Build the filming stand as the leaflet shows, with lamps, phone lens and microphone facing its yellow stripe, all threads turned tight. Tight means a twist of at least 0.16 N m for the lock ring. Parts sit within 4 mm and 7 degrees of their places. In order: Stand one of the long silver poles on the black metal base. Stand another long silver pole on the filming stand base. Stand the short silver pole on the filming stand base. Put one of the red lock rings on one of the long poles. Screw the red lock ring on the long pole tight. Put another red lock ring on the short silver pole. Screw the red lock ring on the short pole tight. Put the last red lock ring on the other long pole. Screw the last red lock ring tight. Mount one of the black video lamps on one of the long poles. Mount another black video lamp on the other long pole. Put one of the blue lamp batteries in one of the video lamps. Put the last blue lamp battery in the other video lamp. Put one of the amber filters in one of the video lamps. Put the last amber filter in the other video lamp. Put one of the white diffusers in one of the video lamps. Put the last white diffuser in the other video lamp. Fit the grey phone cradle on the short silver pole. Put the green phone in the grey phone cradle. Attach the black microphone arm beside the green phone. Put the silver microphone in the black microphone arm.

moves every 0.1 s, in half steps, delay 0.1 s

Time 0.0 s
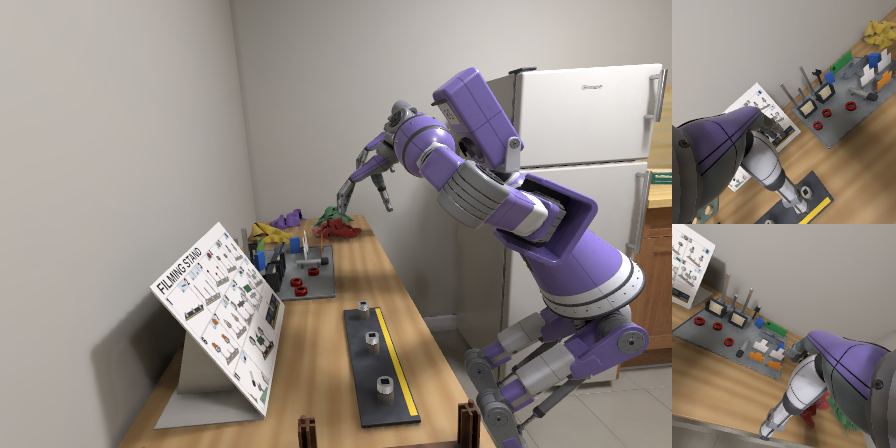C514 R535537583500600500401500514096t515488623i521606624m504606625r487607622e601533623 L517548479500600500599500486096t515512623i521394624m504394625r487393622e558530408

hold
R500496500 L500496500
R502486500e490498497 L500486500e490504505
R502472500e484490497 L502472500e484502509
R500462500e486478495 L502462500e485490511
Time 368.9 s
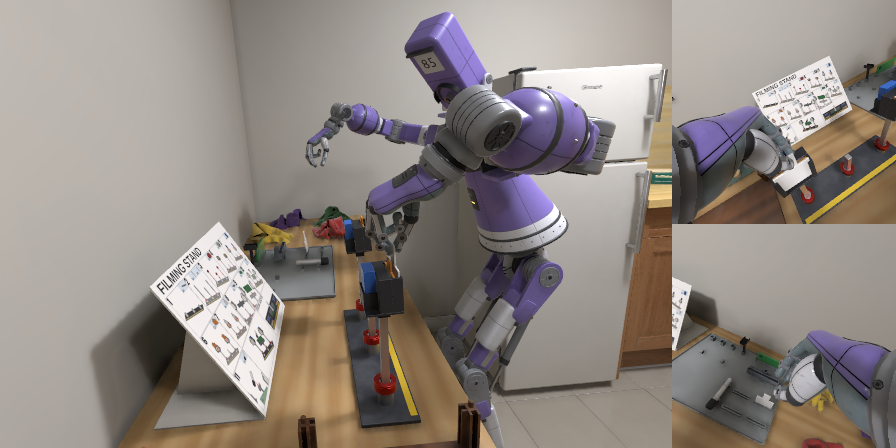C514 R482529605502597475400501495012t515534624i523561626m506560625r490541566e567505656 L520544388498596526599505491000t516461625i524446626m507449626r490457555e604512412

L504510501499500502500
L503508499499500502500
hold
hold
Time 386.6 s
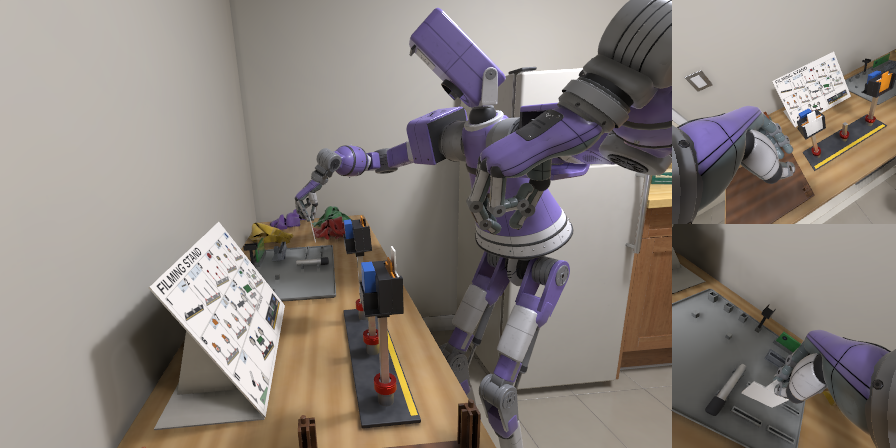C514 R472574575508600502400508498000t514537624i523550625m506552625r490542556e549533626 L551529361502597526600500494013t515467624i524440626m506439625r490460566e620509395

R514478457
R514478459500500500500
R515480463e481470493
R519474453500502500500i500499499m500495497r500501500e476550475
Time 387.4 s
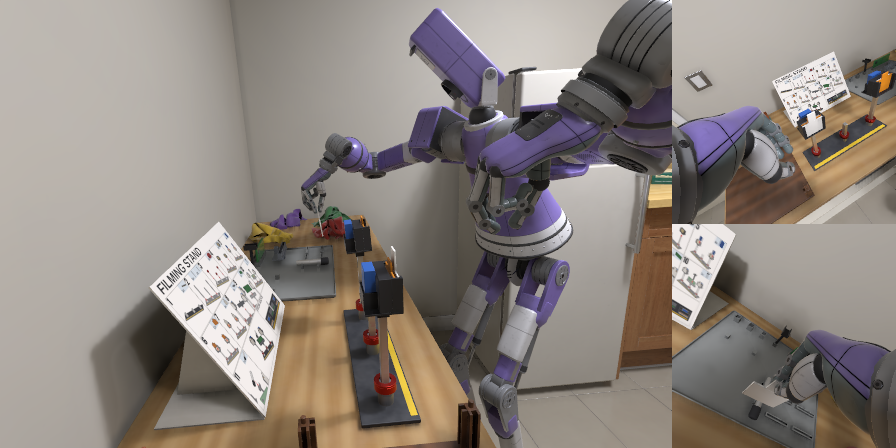C514 R481561551508600501400508500000t515537624i524550625m506552624r490543556e536536616 L551529362502597526600500494013t515467624i524440626m506439625r490460566e620509395

R540442393500502502500e419484409
R539442395500502502500e424456410
R537444397e433424417
R535444400t503513496m499494497e444400422
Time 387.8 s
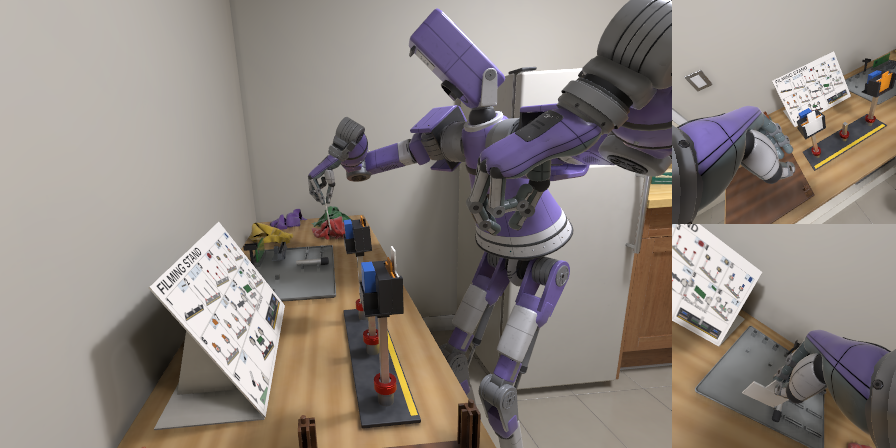C514 R489549529506600502400506502000t515537624i524550625m506552624r490543556e519534597 L551529361502597526600500494013t515467624i524440626m506439625r490460566e620509395

R537444399500502502500e453390418
R539444397e465392404
R539442395500502502500e478398394
R538442393e492404392
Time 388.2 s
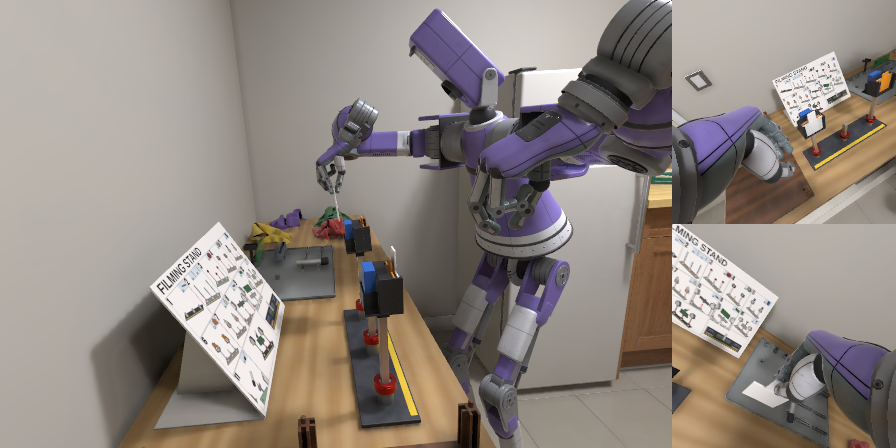C514 R497538507504600503400504503000t515537624i524550625m506551624r490543556e509513579 L551529361502597526600500494013t515467624i524440626m506439625r490460566e620509395

R539444395500502500500e506402396
R541442395500502502500e523392401 Le500500500
R541442395e542386401
R539446397500502502500e557392406
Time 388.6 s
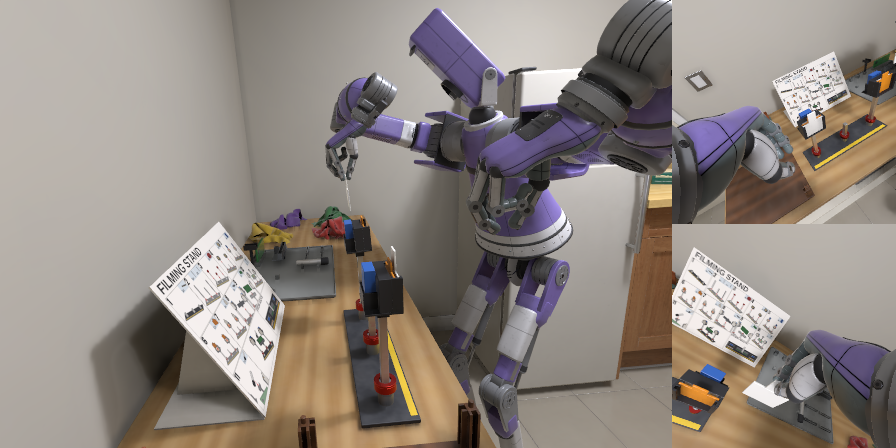C514 R505526485503600505400503505000t515537624i524550625m506551624r490543556e510491556 L551529361502597526600500494013t515467624i524440626m506439625r490460566e620509395

R536454404e562410414
R532474416498500502500e549450424
R520514444e522494444
R510546470e501518465
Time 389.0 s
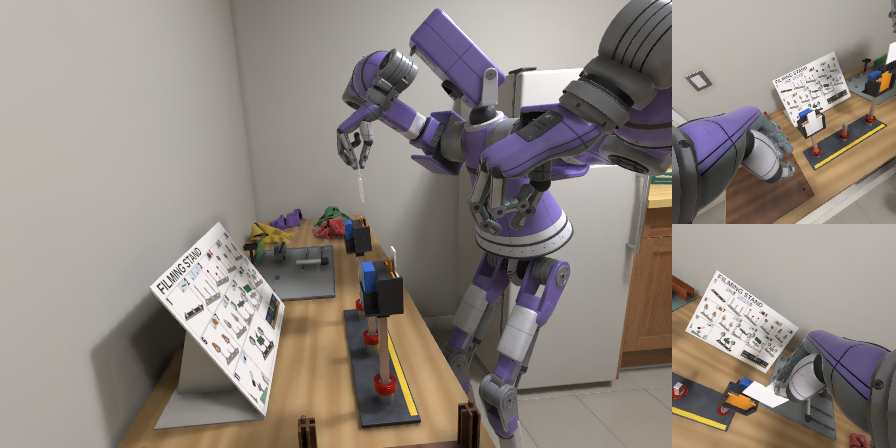C514 R512519465502600505400502506000t515537624i524550625m506551624r490543556e521473538 L551529361502597526600500494013t515467624i524440626m506439625r490460566e620509395

R503558491e490524487
R502552498
R502530500500500500500
R500510500
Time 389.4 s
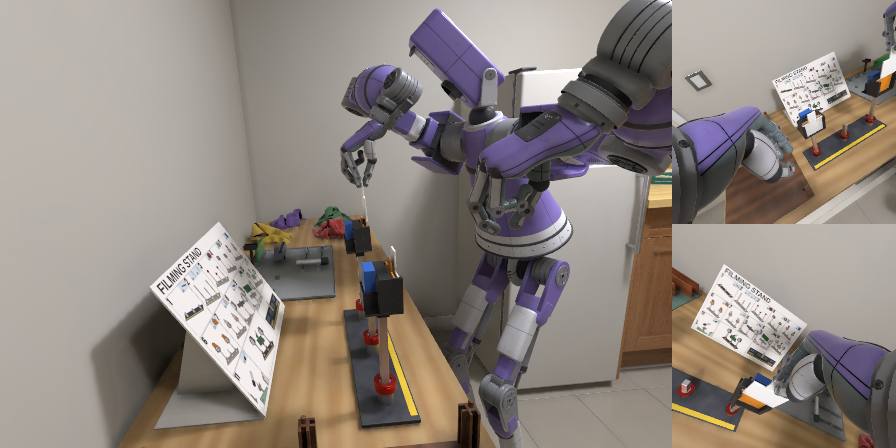C514 R513530463502600504400502506000t515537624i524550625m506551624r490543556e520477533 L551529362502597526600500494013t515467624i524440626m506439625r490460566e620509395

hold
hold
R498502500500496500500
R496506499500494498500
hold
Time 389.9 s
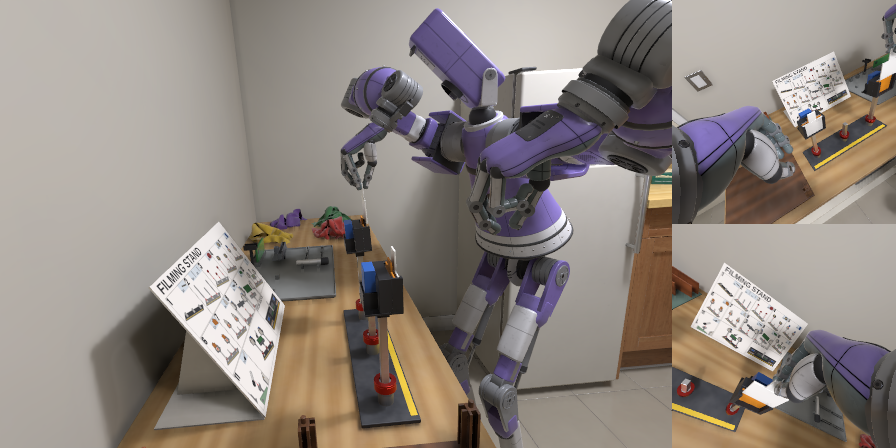C514 R513530463502600505400502505000t515537624i524550625m506551624r490543556e520478533 L551529361502597526600500494013t515467624i524440626m506439625r490460566e620509395

R498502500500498500500
hold
hold
hold
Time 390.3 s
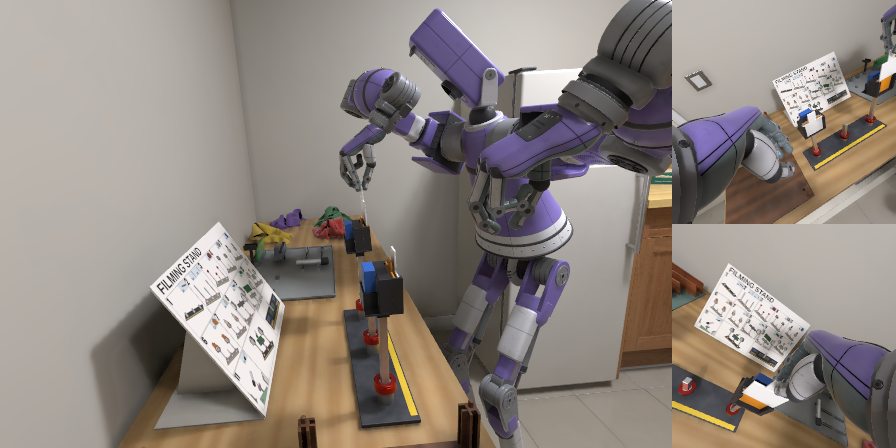C514 R512531463502600505400502503000t515537624i524550625m506551624r490543556e519478534 L551529361502597526600500494013t515467624i524440626m506439625r490460566e620509395

R502500500
R502502500500498500500
R502506500
R500508500
R500508500
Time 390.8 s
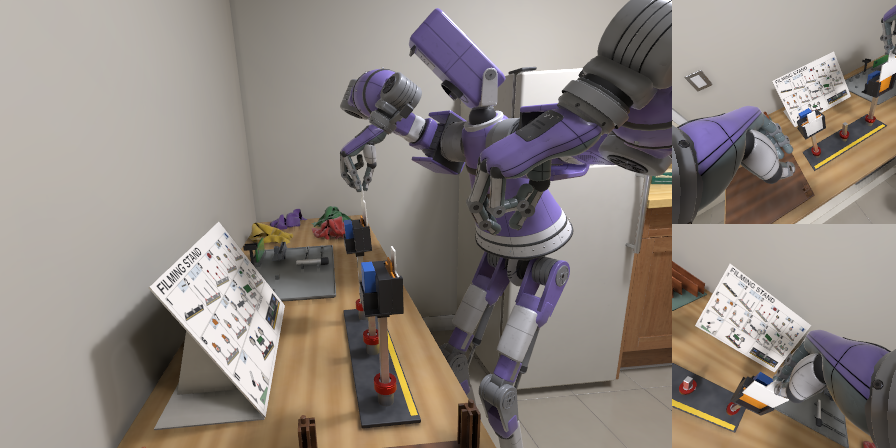C514 R513531463502600505400502502000t515537624i524550625m506551624r490543556e519479534 L551529361502597526600500494013t515467624i524440626m506439625r490460566e620509395

R500510500i500499499m500493496
R500510500
R500512500498500500500
R502510500
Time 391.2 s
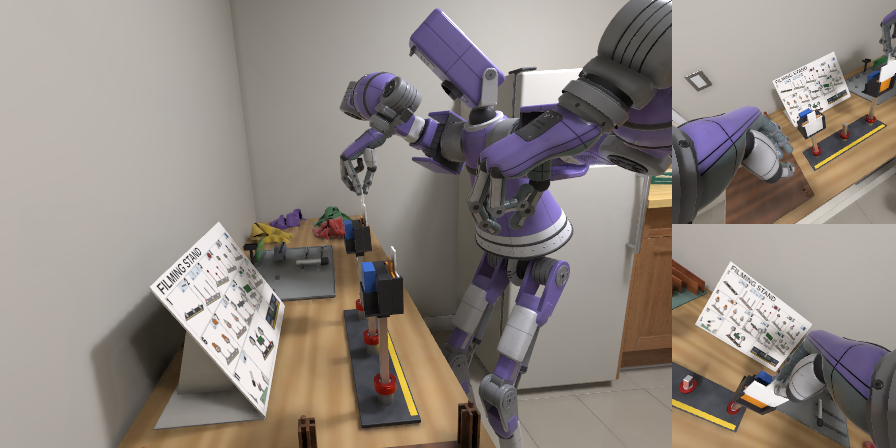C514 R513533463502600505400502502000t515537624i524550625m507551624r490543556e519480534 L551529361502597526600500494013t515467624i524440626m506439625r490460566e620509395

R502512502
R502510500
R500512500
R502512500
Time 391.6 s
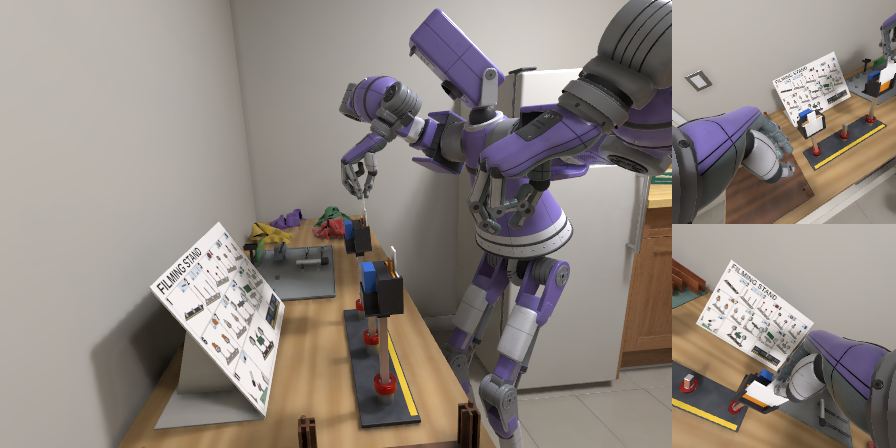C514 R513536463502600504400502502000t515537625i524550625m507551624r490543556e518481534 L551529361502597526600500494013t515467624i524440626m506439625r490460566e620509395

R502512502498500502500
R504510501
R504510501
R504510499500500502500
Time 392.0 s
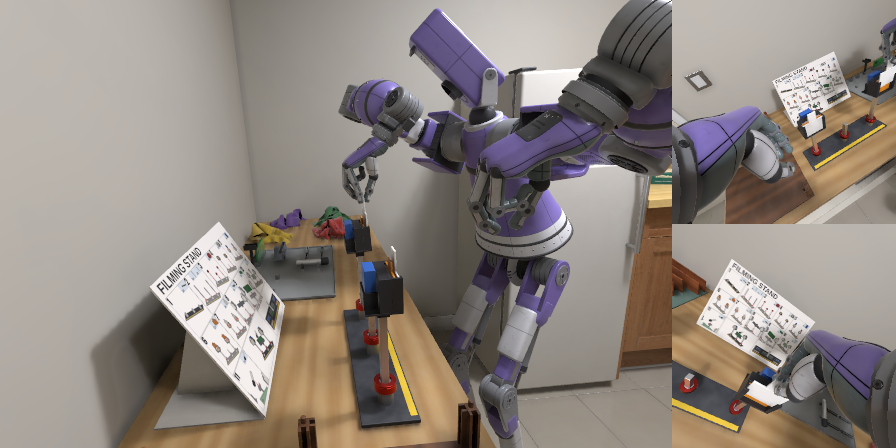C514 R513538463501600503400501502000t515537625i524550625m507551624r490543556e518482534 L551529361502597526600500494013t515467624i524440626m506439625r490460566e620509395

R504512499
R504512499500500502500
R504510501500500502500t504514496
R504510501
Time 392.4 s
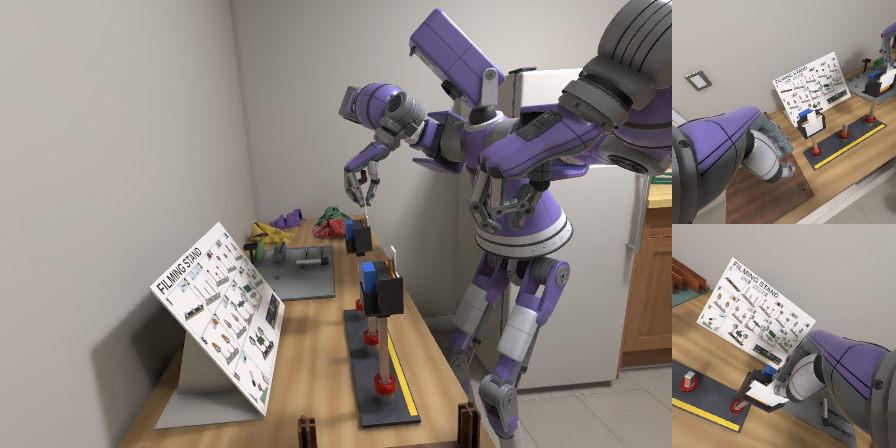C514 R514541463500600503400500502000t515537625i524550625m507551624r490543556e518483533 L551529361502597526600500494013t515467624i524440626m506439625r490460566e620509395

R504510499500500502500
R504512499
R506510501500500502500
R504510501498500502500
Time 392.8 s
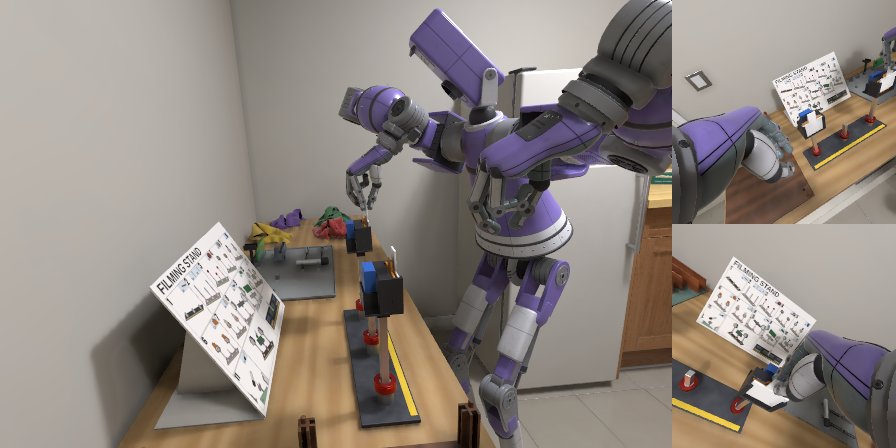C514 R515543463498600503400498502000t516537625i524550626m507551624r490543556e518484532 L551529361502597526600500494013t515467624i524440626m506439625r490460566e620509395

R504510499498500502500
R504512499500500502500e505498491
R504510499500500502500
hold
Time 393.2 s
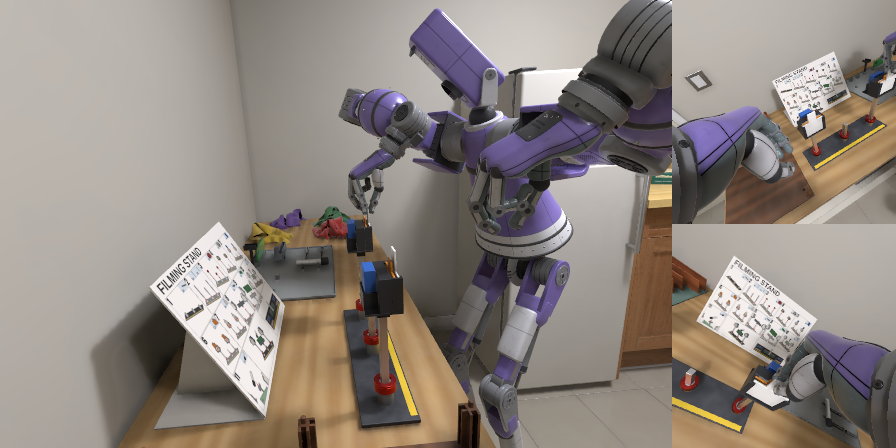C514 R516545463497600503400497502000t516537625i524550626m507551624r490543556e518484531 L551529361502597526600500494013t515467624i524440626m506439625r490460566e620509395

hold
hold
R504500501
R510500502500498500500
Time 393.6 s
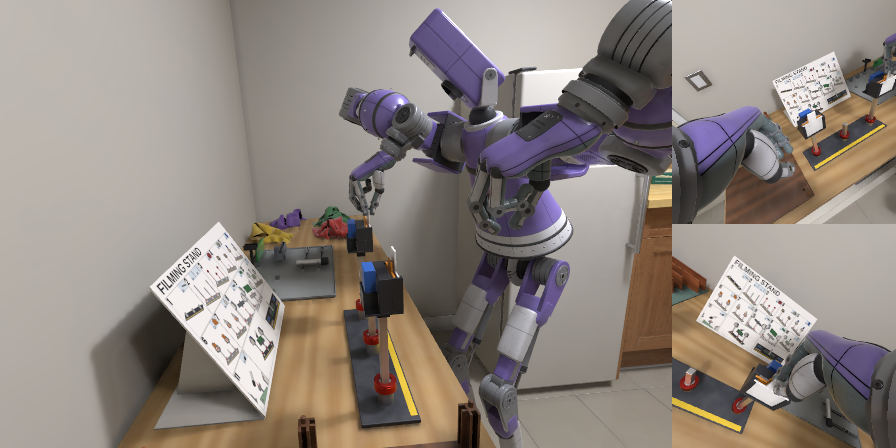C514 R516546463496600503400496502000t516537625i524550626m507551624r490543556e518484531 L551529361502597526600500494013t515467624i524440626m506439625r490460566e620509395

R512500502500496498500
R510500500500496498500
R508500501
R506500501500498498500
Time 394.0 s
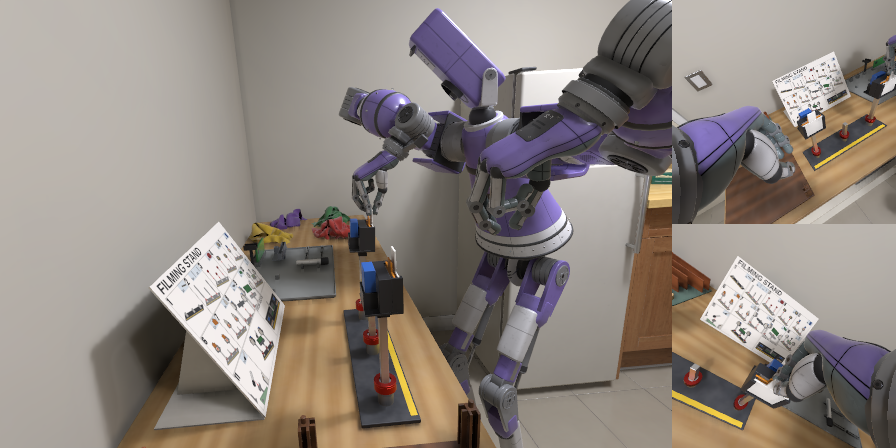C514 R518546464497600503400497500000t516537625i524550626m507551624r490543556e518484531 L551529361502597526600500494013t515467624i524440626m506439625r490460566e620509395

hold
R498500500
R496498499
R494498499
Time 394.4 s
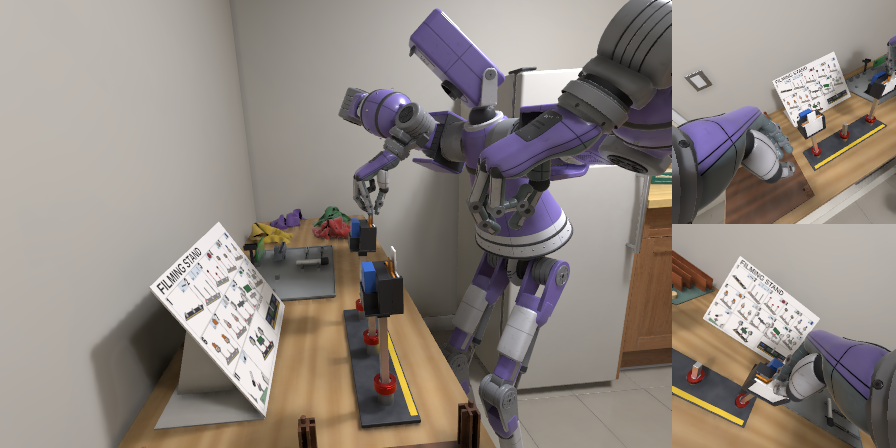C514 R519546464498600502400498499000t516537625i524550626m507551624r490543556e518484532 L551529361502597526600500494013t515467624i524440626m506439625r490460566e620509395

R492498499
R490500502
R490500502
R492498499
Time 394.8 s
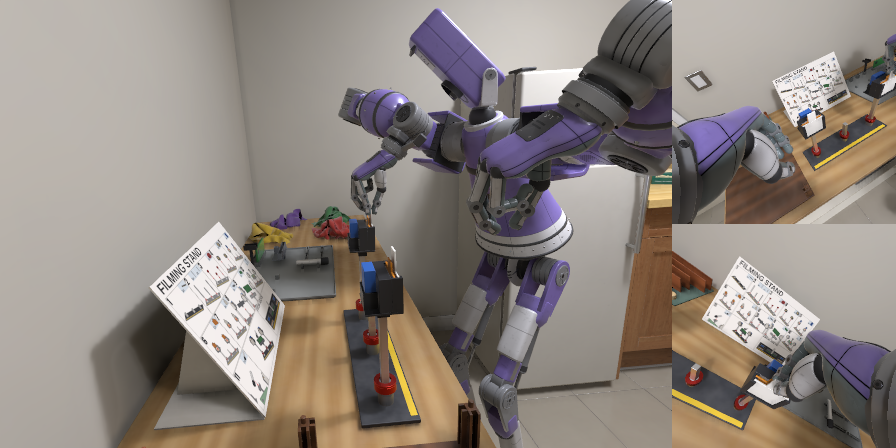C514 R517545464498600502400498499000t516537625i524550626m507551624r490543556e517484532 L551529361502597526600500494013t515467624i524440626m506439625r490460566e620509395

hold
R498500500
hold
R500500500
hold
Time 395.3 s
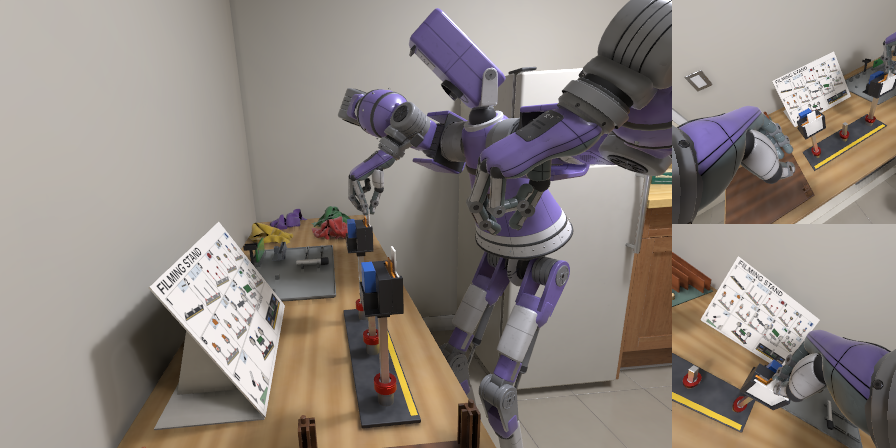C514 R516545464498600502400498499000t516537625i524550626m507551624r490543556e517484533 L551529361502597526600500494013t515467624i524440626m506439625r490460566e620509395

E502500
E519503
E546509
E572514
E580515
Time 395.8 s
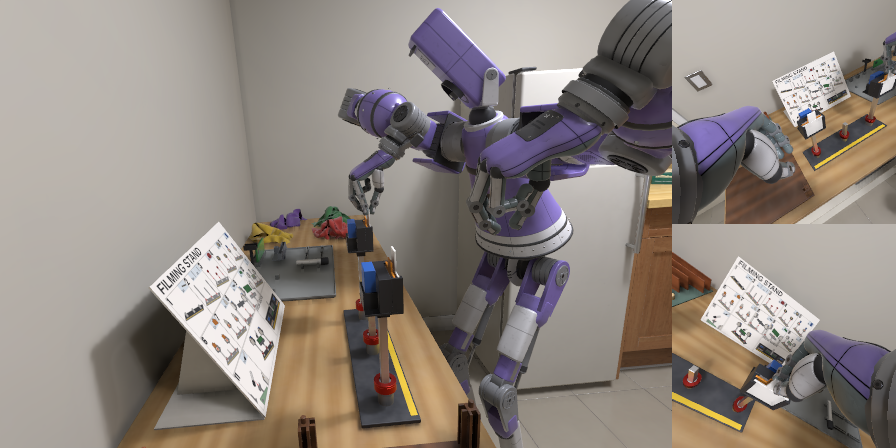C514 R516545464498600502400498499000t516537625i524550626m507551624r490543556e517484533 L551529361502597526600500494013t515467624i524440626m506439625r490460566e620509395

E564512
hold
hold
hold
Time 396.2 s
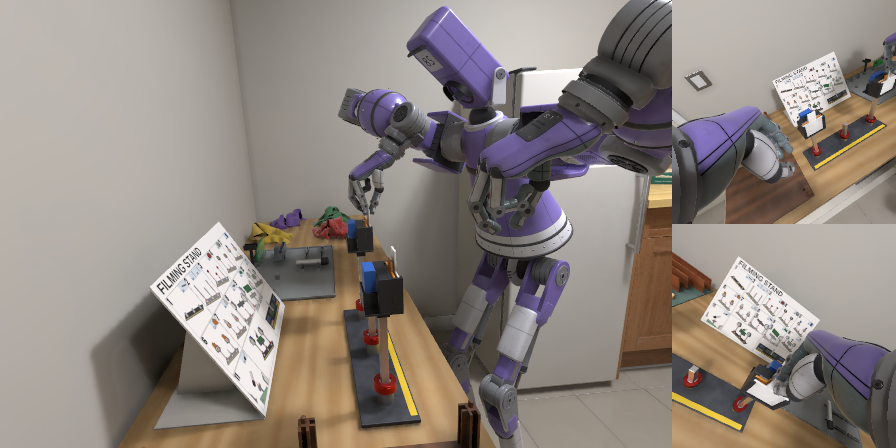C514 R516545463498600502400498499000t516537625i524551626m507551624r490543556e517484533 L551529361502597526600500494013t515467624i524440626m506439625r490460566e620509395

hold
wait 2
Rt502513495i500501500m499494497
Rt501506498i500499500m499497499
Rt500499500i500500501m499500500
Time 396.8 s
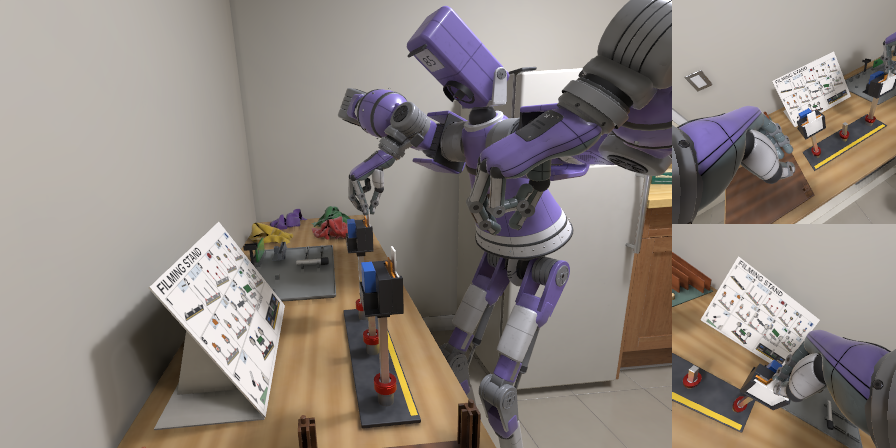C514 R516545463498600502400498499000t516538625i524551626m507551624r490543556e517484533 L551529361502597526600500494013t515467624i524440626m506439625r490460566e620509395

Ri500501500m500501500
Rt500499500i500502500m501502499
Rt500499500i500503501m501503500
Rt501497500i501507502m500504500
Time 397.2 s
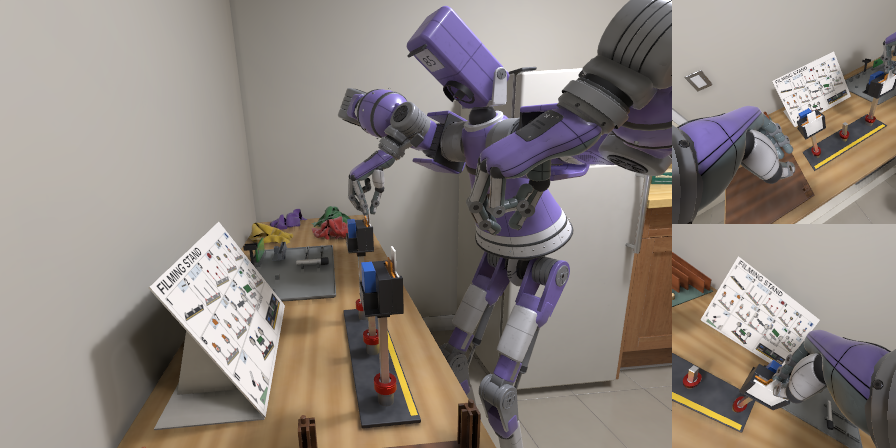C514 R516545464498600502400498499001t516535625i524550626m507552624r490543556e517484533 L551529361502597526600500494013t515467624i524440626m506439625r490460566e620509395

Rt500495500i500512500m500506501r500498504
Rt500497499i500510500m499505501r500497506
Rt499500500i500508500r500497507
Rt499502499i500501499m499502500r500499506
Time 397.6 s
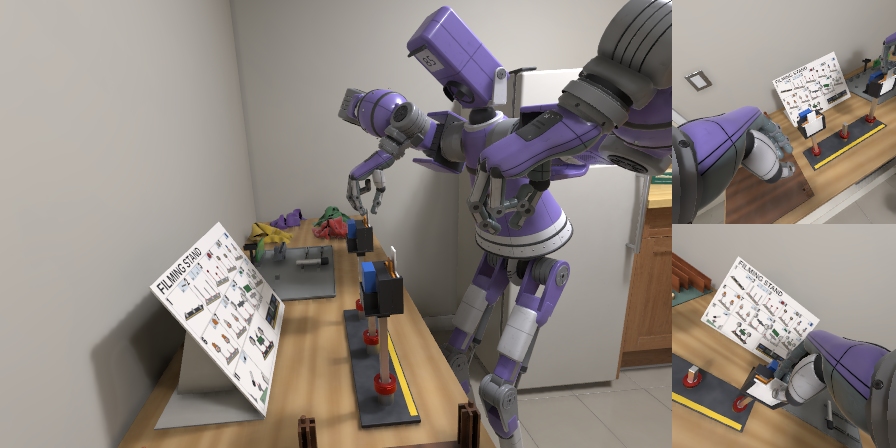C514 R516545464498600502400498499013t516531625i524560626m507558625r490541559e517484533 L551529361502597526600500494013t515467624i524440626m506439625r490460566e620509395

R500490500
R500474500i500497499
R494458509t500495500i500504499m500506500r500500501
R489448520t500492501i500508500m500508501
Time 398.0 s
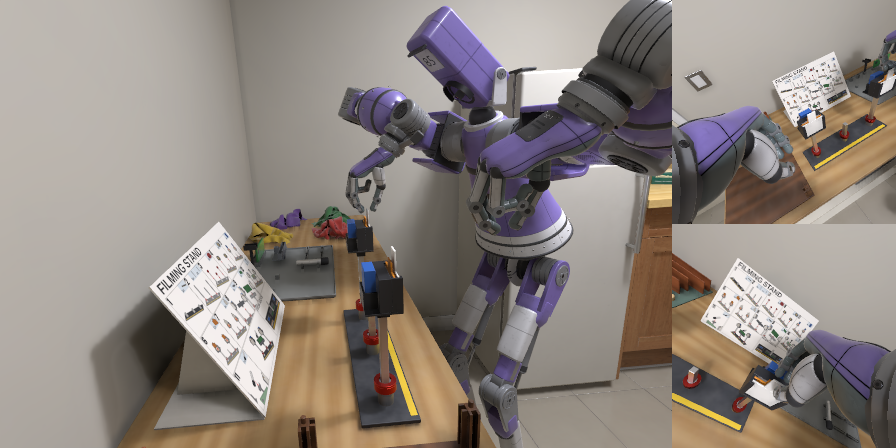C514 R516543464498600502400498499012t515533624i524561626m506560625r490540565e517483533 L551529361502597526600500494013t515467624i524440626m506439625r490460566e620509395

R474468545t500493500e492480554
R457510576t500496500m500504500
R444538598
R443548600
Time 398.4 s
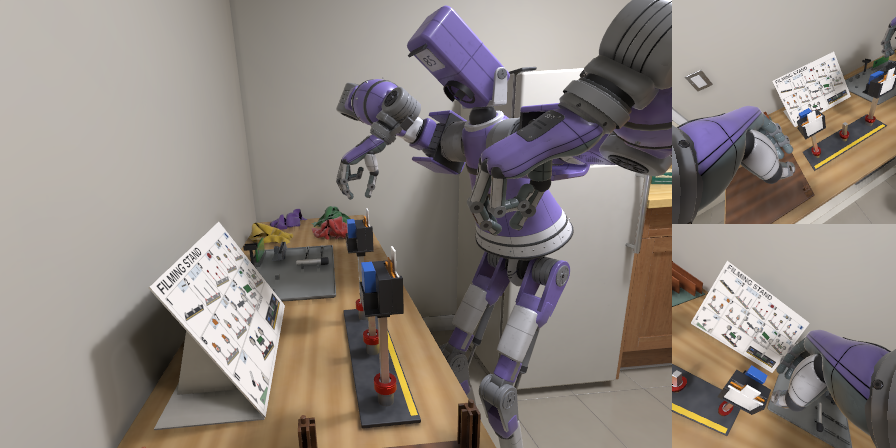C514 R511538473498600502400498499028t515526624i524568625m506568626r490540566e515480544 L552529361502597526600500494013t515467624i524440626m506439625r490460566e620509395

R443548600e482534611
R443548600500498498500e494530611
R443546600
R443546600
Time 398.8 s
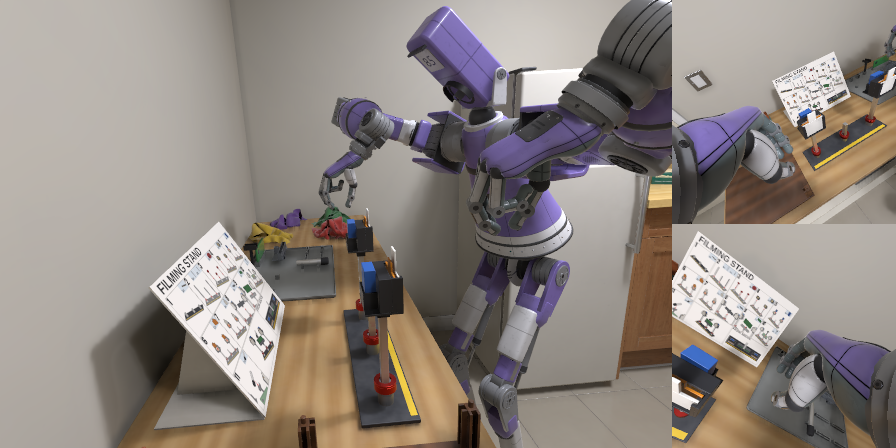C514 R499548495499600502400499498029t515525624i524569625m506569625r490540566e511488568 L551529361502597526600500494013t515467624i524440626m506439625r490460566e620509395

R443550602
R443548600e526544604
R443546600e534538596
R441548600498500500500e541540591
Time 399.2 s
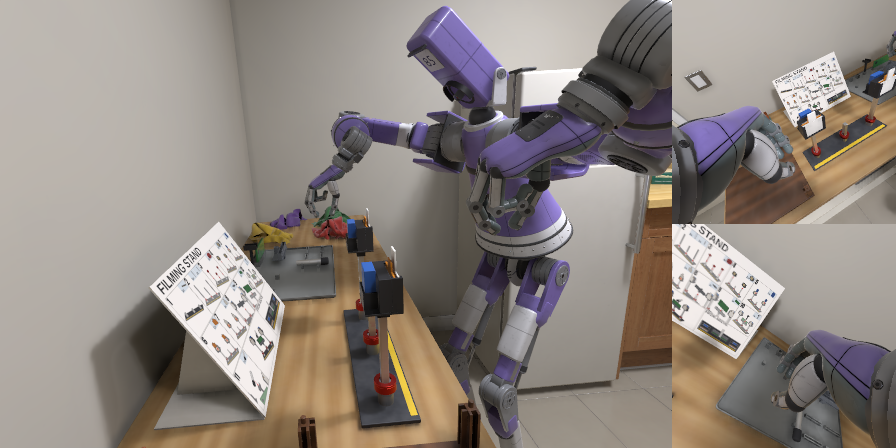C514 R487558516499600502400499498029t515525624i524569625m506569625r490540566e515497590 L551529361502597526600500494013t515467624i524440626m506439625r490460566e620509395

R441548602e545542582
R443546600e546538572
R443546600e544536559
R446548599e542530550
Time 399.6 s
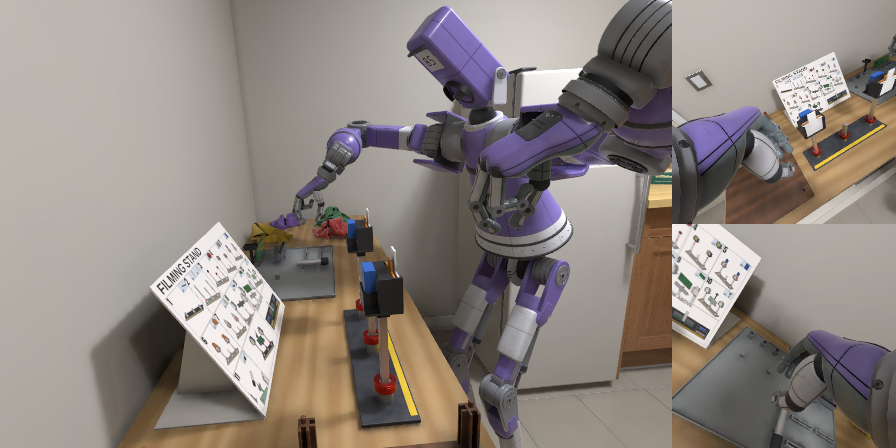C514 R474568537500600501400500497029t515525624i524569625m506569625r490540566e524505608 L551529362502597526600500494013t515467624i524440626m506439625r490460566e620509395

R443548600
R444546598
R443546600500500500500
R443546600
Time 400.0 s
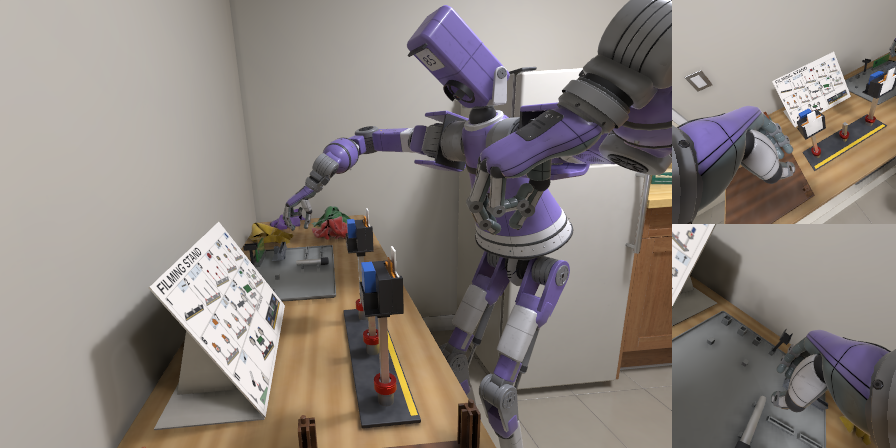C514 R463578558500600501400500497029t515525624i524569625m506569625r490540566e532511617 L551529361502597526600500494013t515467624i524440626m506439625r490460566e620509395

R444546598
R444546598
R444544598498500500500
R444546598
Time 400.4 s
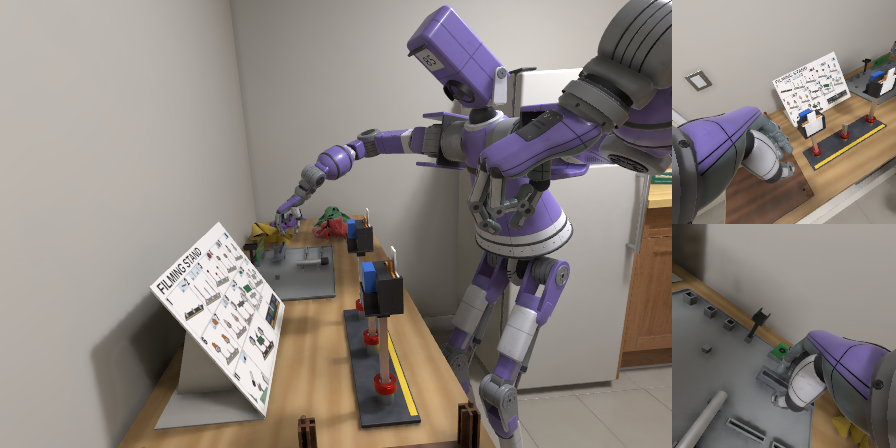C514 R451588580500600501400500497029t515525624i524569625m506569625r490540566e534514619 L551529361502597526600500494013t515467624i524440626m506439625r490460566e620509395

R451546583
R468544554
R481532529
R492514510
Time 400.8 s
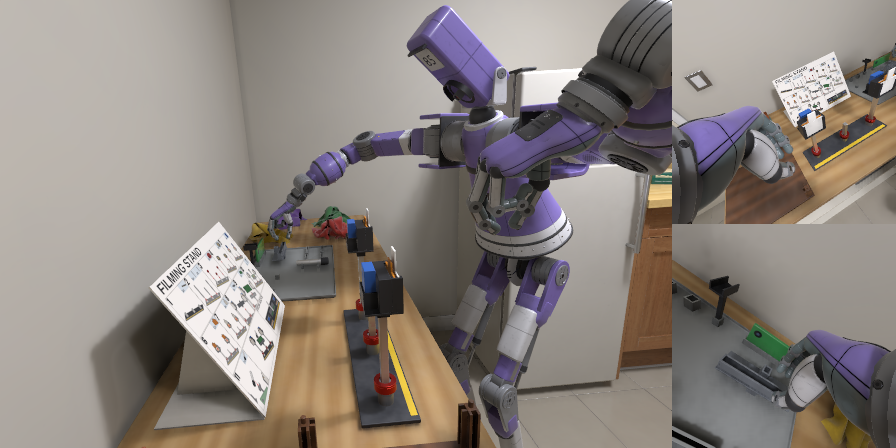C514 R441598597501600500400501497029t515525624i524569625m506569625r490540566e530517615 L551529362502597526600500494013t515467624i524440626m506439625r490460566e620509395

hold
hold
R500502498e505510507 Le496510499
R502516498
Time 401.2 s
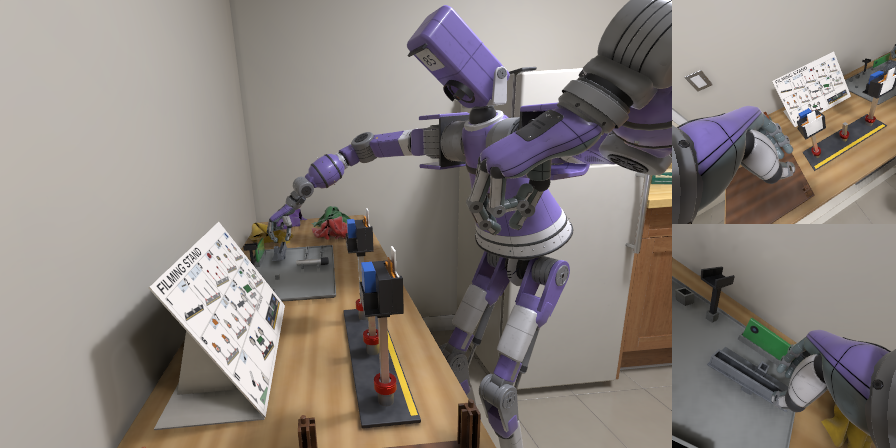C514 R440600599500600500400500497029t515525624i524569625m506569625r490540566e529517614 L551529361502597526600500494013t515467624i524440626m506439625r490460566e620509395

R504530499
R500532500500500502500
R500536500
R500522500
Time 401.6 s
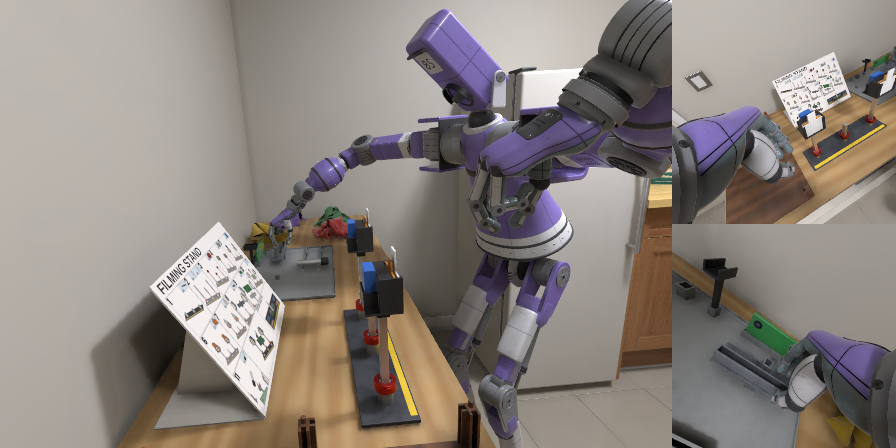C514 R440605599500600500400500497029t515525624i524569625m506569625r490540566e528520613 L551529362502597526600500494013t515467624i524440626m506439625r490460566e619510395

R500508500
hold
Rt500503500i500497500m500498500
Rt500505500i500495500m500495500
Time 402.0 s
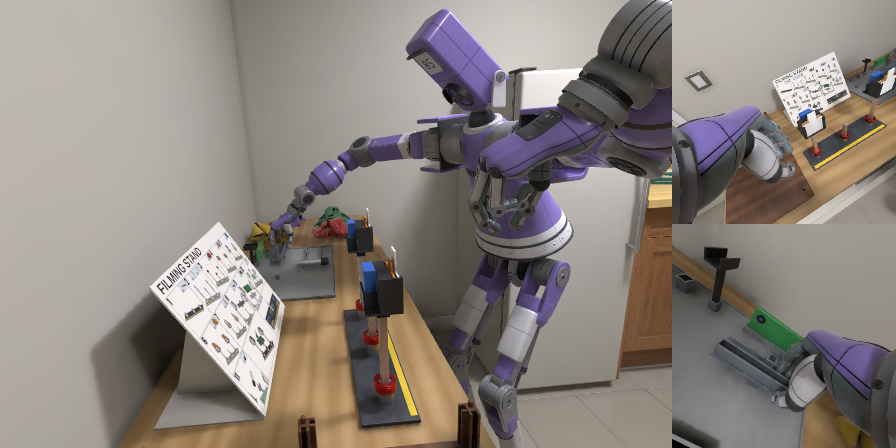C514 R440608599500600500400500497029t515525624i524569625m506569625r490540566e527521612 L551529361502597526600500494013t515467624i524440626m506439625r490460566e619510395

Rt500505500i500494500
Rt500504500i500494500m500495500
Rt500504500i500494500m500495500
Rt500504500i500494500m500495500
